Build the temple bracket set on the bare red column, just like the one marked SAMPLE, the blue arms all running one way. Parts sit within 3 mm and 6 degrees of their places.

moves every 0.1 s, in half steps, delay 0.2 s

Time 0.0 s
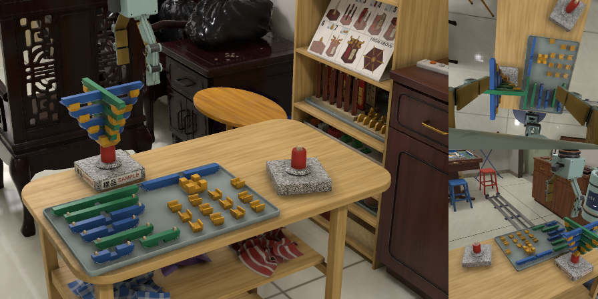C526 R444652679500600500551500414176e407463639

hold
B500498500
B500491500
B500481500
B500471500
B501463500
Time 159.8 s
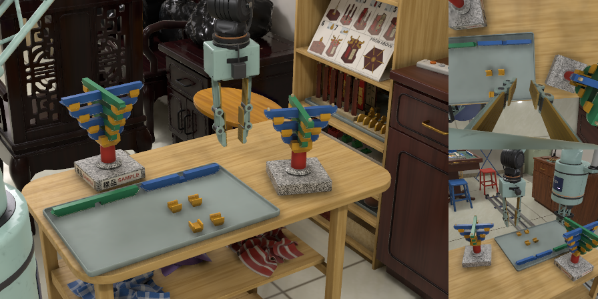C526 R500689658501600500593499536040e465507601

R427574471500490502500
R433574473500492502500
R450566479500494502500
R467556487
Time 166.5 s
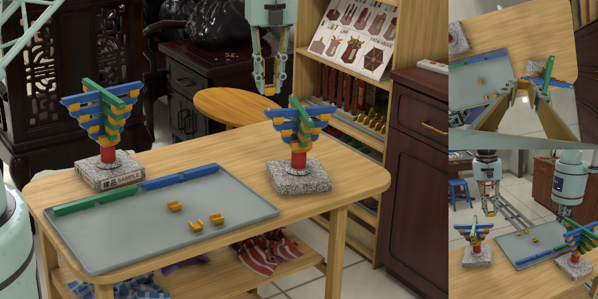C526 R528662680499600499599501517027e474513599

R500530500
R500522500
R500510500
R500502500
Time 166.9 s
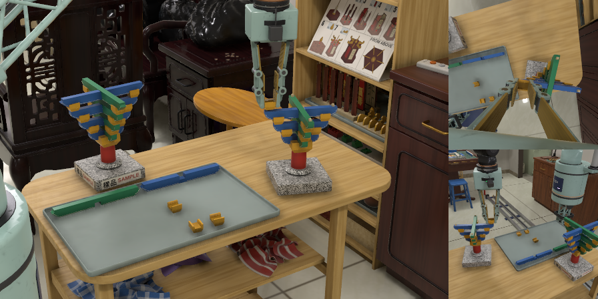C526 R528670680500600500599500517027e475517601

hold
hold
R500500500500500500510
R500500500500500500508
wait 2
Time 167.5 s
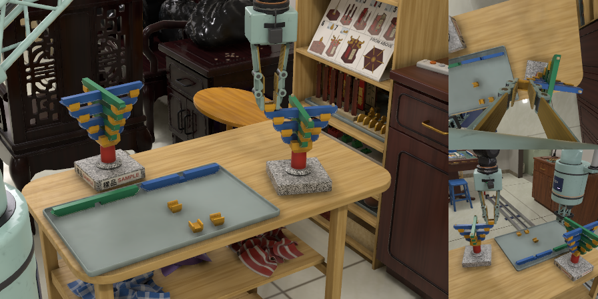C526 R528670680500600500599500517027e475517601

hold
hold
R500492500
R500482500
R498466496
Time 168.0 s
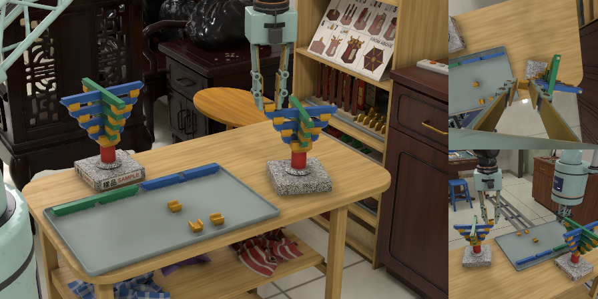C526 R528670680500600500599500517035e475516601

R491456489
R477456468
R458468444500496500500
R444488423500494500504
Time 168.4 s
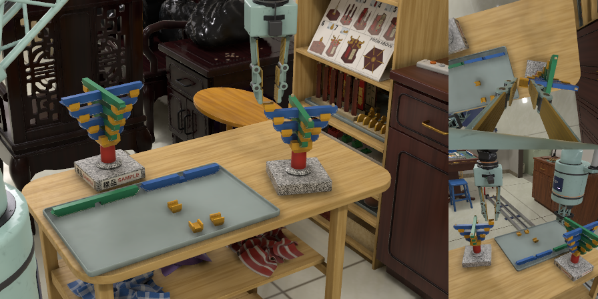C526 R527663679500600500599500517036e472509597

R439508416498492500500
R439528416496490502500
R442546422496490502500
R444558423496492502500
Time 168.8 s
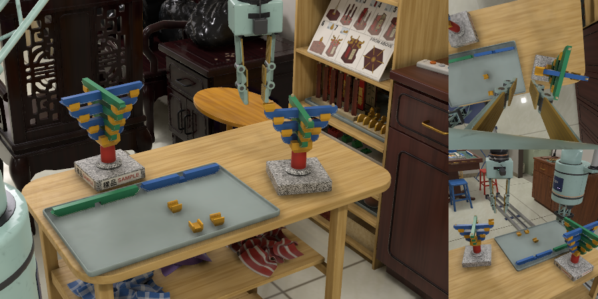C526 R515662663501600502598498522039e466495590

R446564427496492502500
R448568429496490502500
R451572433496490502500
R451574433498492502500
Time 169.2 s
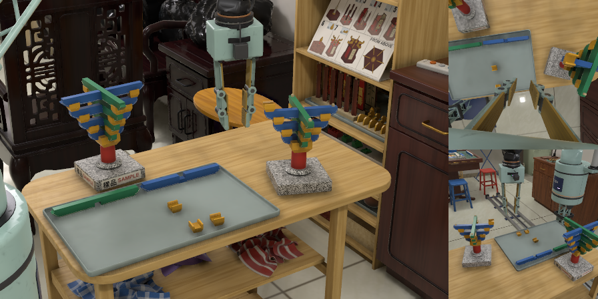C526 R505672649501600501596499527040e465493589

R453576434498492502500
R453576436498490502500
R453578438498490502500
R456578440498492502500
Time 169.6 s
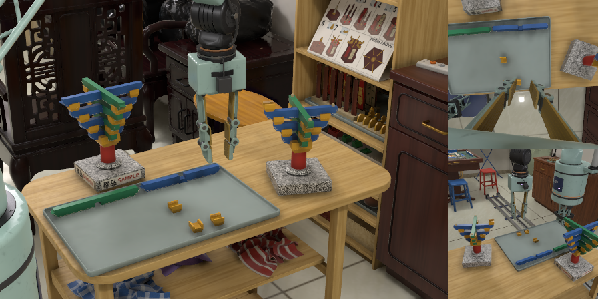C526 R494688635501600501594499534040e466497592

R460574446498494500500
R469568455498496500500
R477558470
R488544483
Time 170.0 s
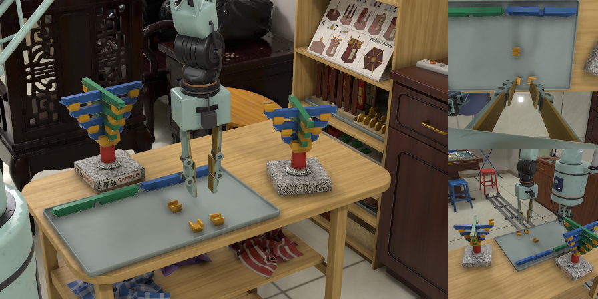C526 R484706622500600500592500540040e469508599

R493532493
R498518498
R500506500
hold
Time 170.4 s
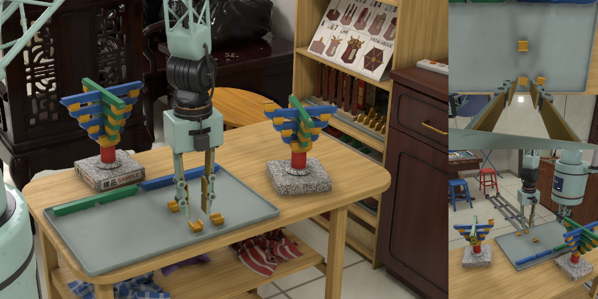C526 R482715619500600500592500540040e471514602

hold
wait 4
R500510500500498500500
R500520500
R500534500
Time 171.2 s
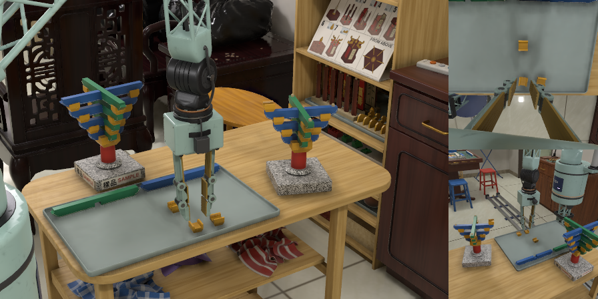C526 R482715619500600500592500540040e471515602

R500538500
R500532500
R500520500
R500508502
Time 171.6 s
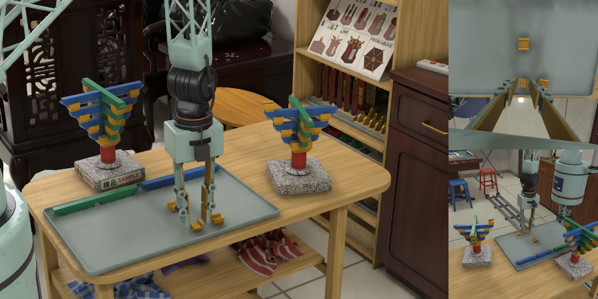C526 R482721619500600500591500541040e473520605

hold
R500500500
R500498498500500500460
R500500500
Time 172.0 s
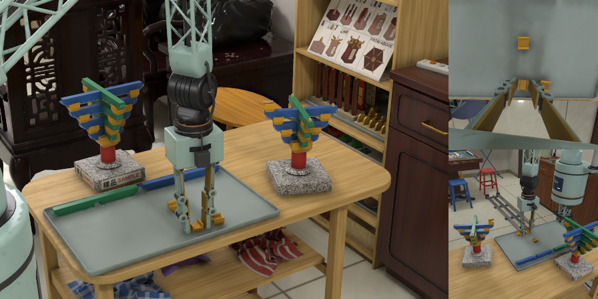C526 R482724619500600500591500541040e473522606

hold
hold
hold
hold
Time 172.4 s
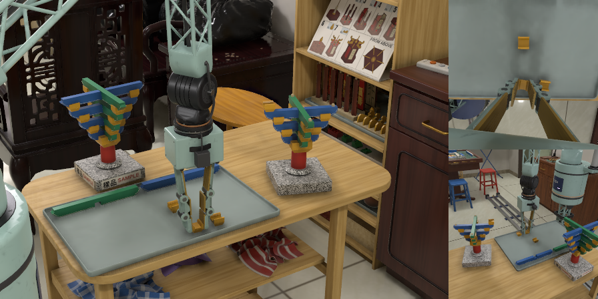C526 R482724619500600500591500541027e473522606

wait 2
R500488500
R500472500
R502444500
R504422502
R509404505
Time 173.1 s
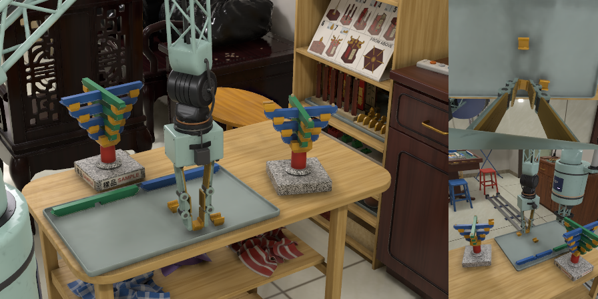C526 R482720619500600500591500541027e472517603

R515396511498502502500
R524394514498506502500
R530396519498508502500
R539402524498508500500
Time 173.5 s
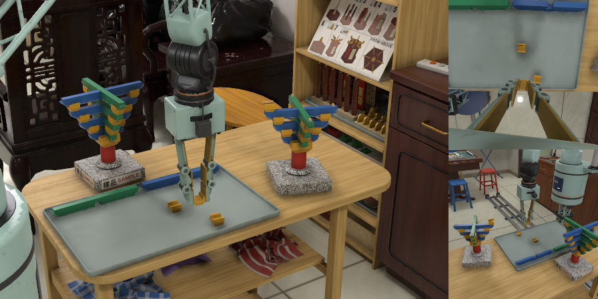C526 R484700620500600501592499540027e467499593

R547404527498508500500
R554408533498508500500
R558412536500508500500
R562418540500508500500
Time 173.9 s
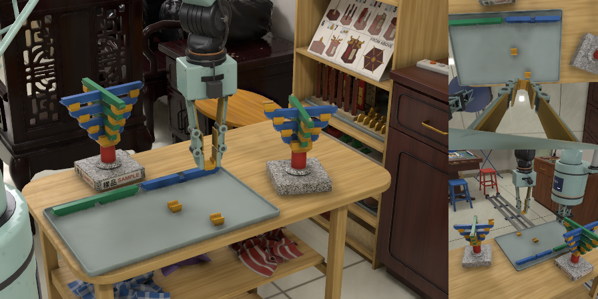C526 R493679625500600500594500534027e464486583

R567422541500508500500
R571428545500508500500
R575434547500506498500
R580440550500506498500
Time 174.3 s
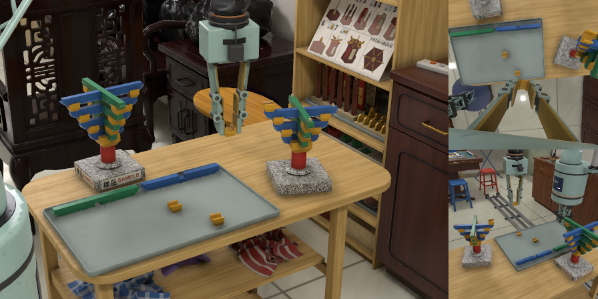C526 R504663632499600500595500530027e465482577

R584448554500508498500
R588462555500508498500
R592472557502508498500
R595484559502508498500
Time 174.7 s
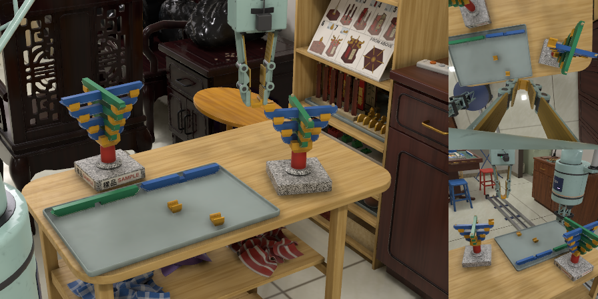C526 R522649643499600499597501524027e470485577

R595498559504508498500
R590510557504506496500
R584518552504504496500
R564526540504504496500
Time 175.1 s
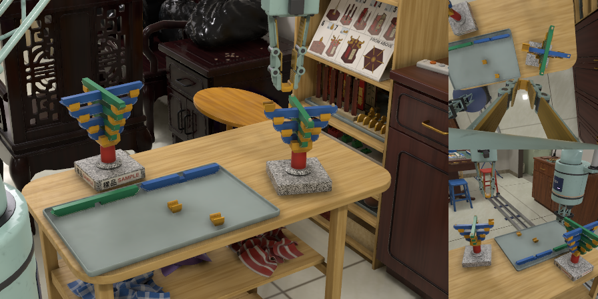C526 R539646654498600499598502519027e478494580

R545536526
R522532514
R509524505
R500512500
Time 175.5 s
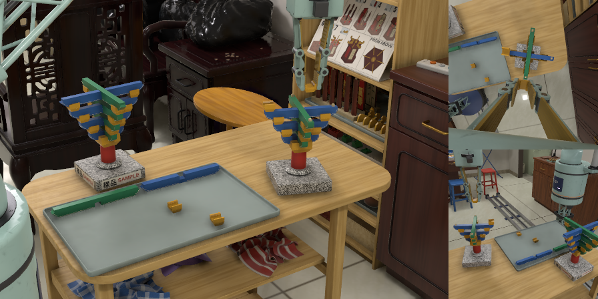C526 R553650662498600499599502517027e486508586

hold
hold
hold
hold
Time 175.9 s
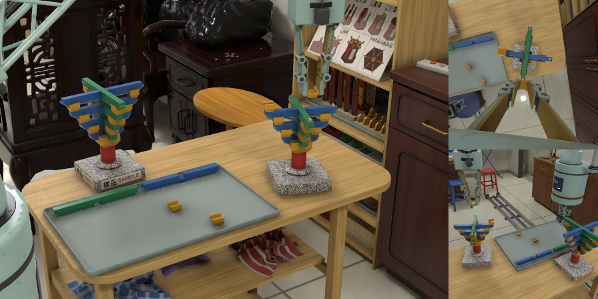C526 R554653662500600500599500517027e487508586

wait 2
R500514500
R500528500
R500548500
R500558500
R500556500
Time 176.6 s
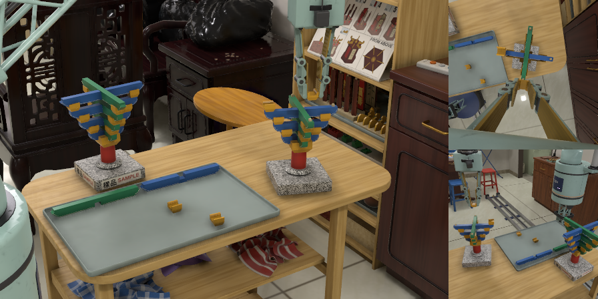C526 R554656662500600500599500517027e487510587

R500546500
R500532498
R502522500
R500508500
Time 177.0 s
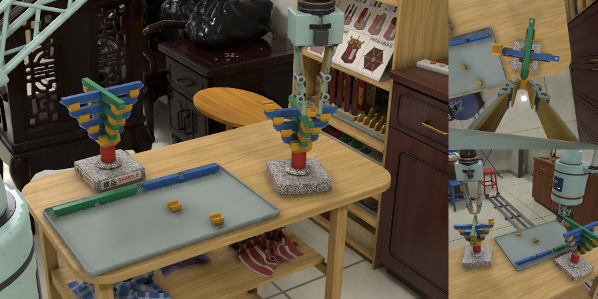C526 R554668662500600500599500517027e490517590

hold
R500500500
hold
R500500500500500500510
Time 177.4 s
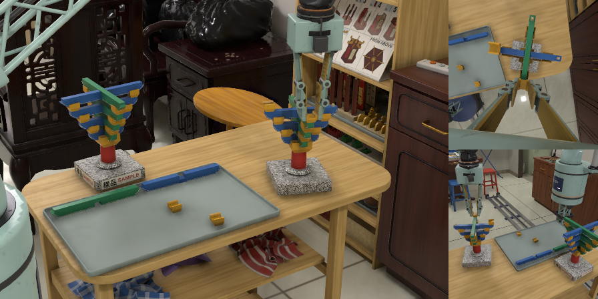C526 R554670662500600500599500517027e490517590

R500500500500500500509
hold
hold
R500498500
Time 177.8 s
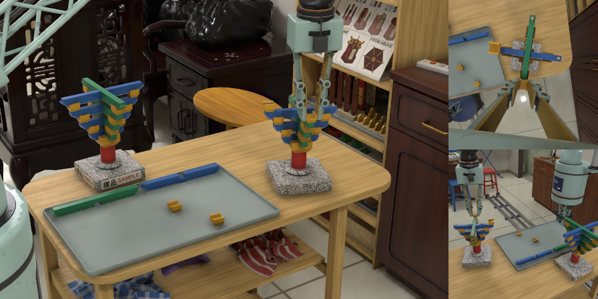C526 R554670662500600500599500517036e490517590

R500486500
R498472500
R489458495
R476452484
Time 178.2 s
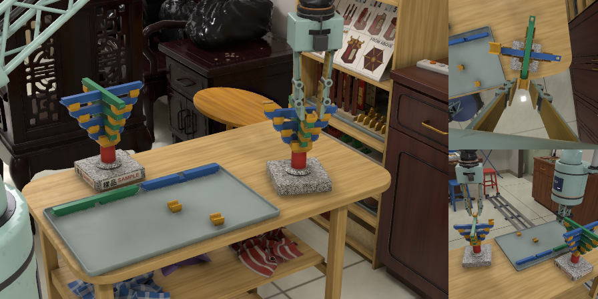C526 R554668662500600500599500517036e490517590

R448464467498496500500
R425482451498492500503
R410512445498490502500
R410534443498490502500
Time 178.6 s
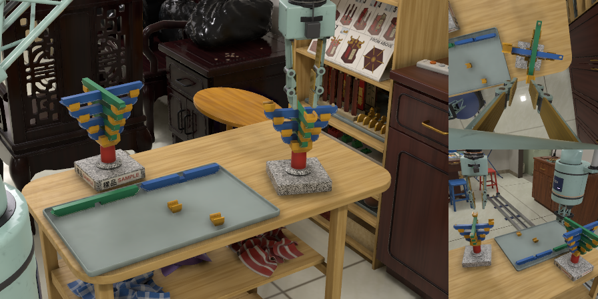C526 R544660656501600501598499520036e483503585

R416556446498490502500
R420566450498490502500
R425574453496490502500
R429580455496490504500
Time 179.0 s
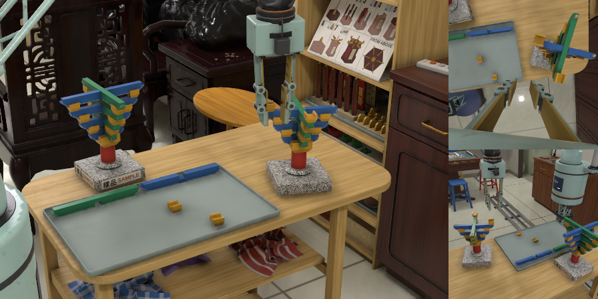C526 R526670645501600501596498527039e476497584

R431582457498490504500
R433582457498490502500
R433582459498490502500
R436584460498492502500
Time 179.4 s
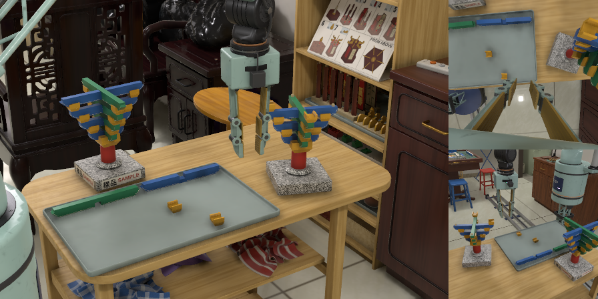C526 R511688636501600500594499534039e475501589

R442586462500492502500
R446580467500492500500
R459570474
R472558485500498502500
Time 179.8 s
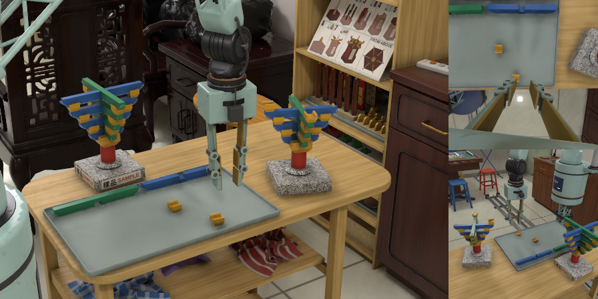C526 R498705629500600500592500540039e475510596

R487540491500498502500
R496526496
R500512498
hold
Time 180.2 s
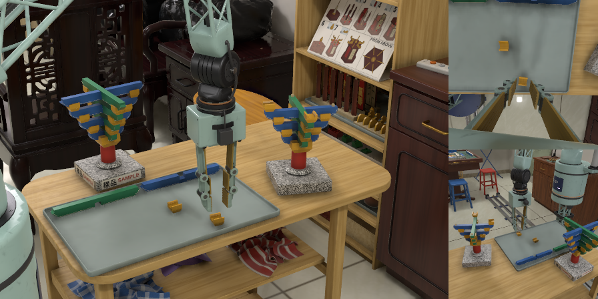C526 R495715627500600500591500541039e476517600

hold
hold
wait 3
R500510502
R498520502
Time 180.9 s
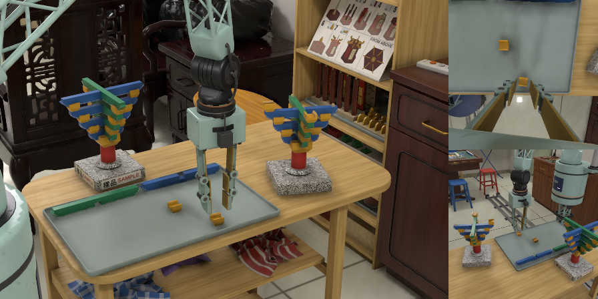C526 R495715626500600500591500541039e477517600

R498534500
R500538500
R500532500
R500520500
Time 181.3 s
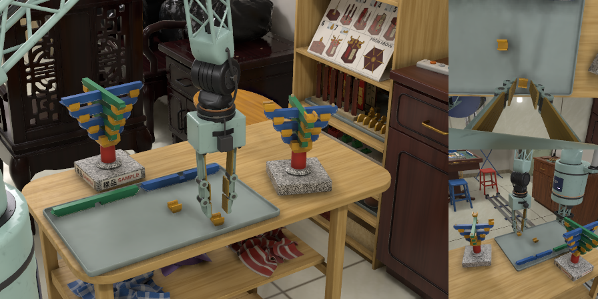C526 R494720626500600500591500541039e478522603

R500508500
hold
R500500500
R500500500500500500461
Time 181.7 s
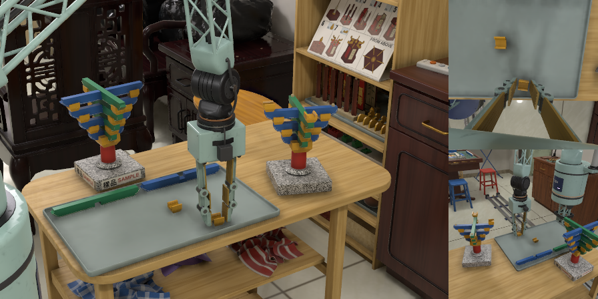C526 R495724627500600500591500541039e479525603

hold
R500500500
hold
hold
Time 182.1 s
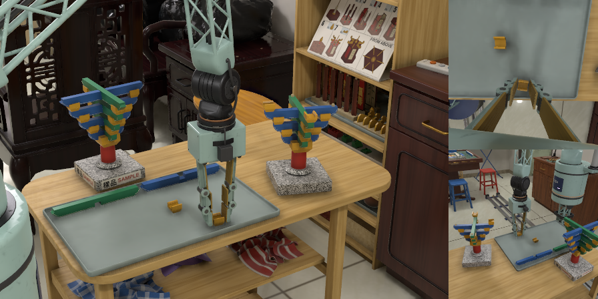C526 R495724627500600500591500541027e479525603

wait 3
R500486500
R500470500
R500442500
R500420500
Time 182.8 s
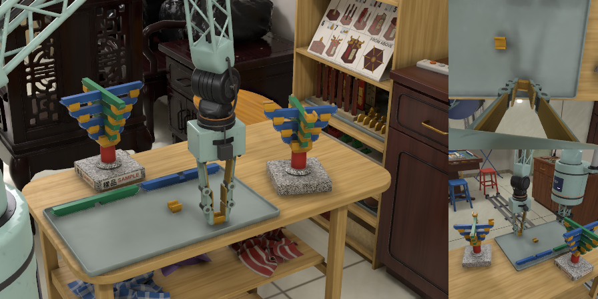C526 R495722627500600500591500541027e479524603

R502398502498502500500
R504390504498504500500
R507388505496506502500
R509388507498506502500
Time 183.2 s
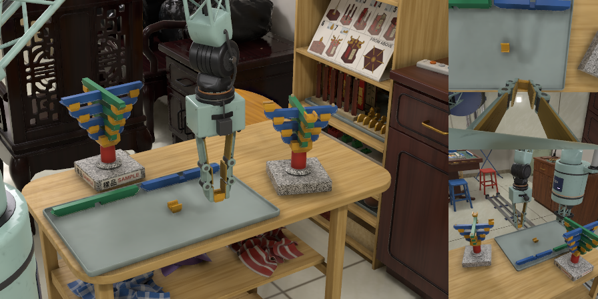C526 R495702627501600501592499540027e472505595

R513388511498506502500
R515390512498506502500
R522390518498506502500
R529392523498506500500
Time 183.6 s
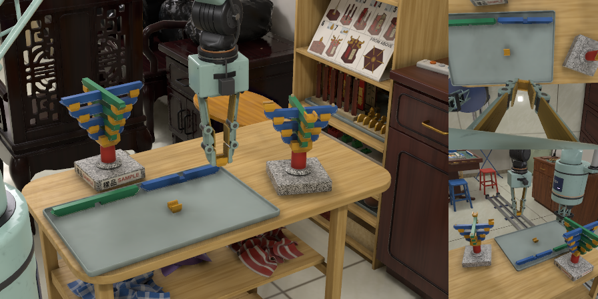C526 R497678629500600501593499536027e466488584

R535396529498506500500
R544404536498506500500
R555416545498506502500
R568432555498506502500
